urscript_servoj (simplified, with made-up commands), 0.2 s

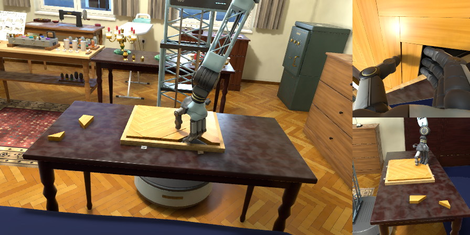R joints -27 82 -24 95 42 24 -66, 616 18 49, -19 -21 -96, 67 69 -28, 56, tips 0 -41 176, 30 39 178, 0 38 178, -30 38 179. Torso joints 830. Camera 1653 -26 612, -90 0 -43, -4 100 8
servoj([-0.4792, 1.4350, -0.4185, 1.6513, 0.7243, 0.4276, -1.1504])
rq_move(161)
set_thumb([0.000, -0.041, 0.176])
set_index([0.030, 0.039, 0.178])
set_middle([0.000, 0.038, 0.178])
set_ring([-0.030, 0.038, 0.179])
set_torso([0.830])

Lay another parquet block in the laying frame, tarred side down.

servoj([-0.4710, 1.4305, -0.4122, 1.6645, 0.7242, 0.4143, -1.1597])
rq_move(160)
set_index([0.030, 0.040, 0.178])
set_ring([-0.030, 0.038, 0.178])
